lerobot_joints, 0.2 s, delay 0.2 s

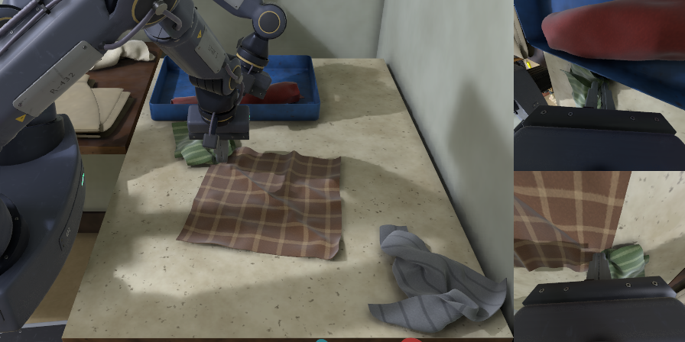R joints -29 65 11 89 -28 30 -25, 428 161 17, 3 29 -96, -99 11 0, 0. L joints 30 53 28 81 -35 81 -77, 439 280 36, -46 -15 -88, 89 -4 -46, 6. Torso joints 488. Base. Camera 398 -712 611, 9 80 -59, 99 -11 0
{"right_j1.pos": -28.9, "right_j2.pos": 64.6, "right_j3.pos": 11.4, "right_j4.pos": 88.6, "right_j5.pos": -28.4, "right_j6.pos": 30.2, "right_j7.pos": -24.9, "right_grip.pos": 0, "left_j1.pos": 30.4, "left_j2.pos": 53.1, "left_j3.pos": 28.0, "left_j4.pos": 81.3, "left_j5.pos": -34.9, "left_j6.pos": 80.9, "left_j7.pos": -77.1, "left_grip.pos": 5, "t1.pos": 488.4, "forward.pos": 0.0, "left.pos": 0.0, "turn_left.pos": 0.0}

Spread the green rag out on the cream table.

{"right_j1.pos": -29.0, "right_j2.pos": 65.0, "right_j3.pos": 11.2, "right_j4.pos": 88.5, "right_j5.pos": -28.5, "right_j6.pos": 30.1, "right_j7.pos": -24.9, "right_grip.pos": 4, "left_j1.pos": 30.1, "left_j2.pos": 53.5, "left_j3.pos": 27.6, "left_j4.pos": 81.3, "left_j5.pos": -35.7, "left_j6.pos": 80.5, "left_j7.pos": -77.0, "left_grip.pos": 23, "t1.pos": 488.2, "forward.pos": 0.0, "left.pos": 0.0, "turn_left.pos": 0.0}
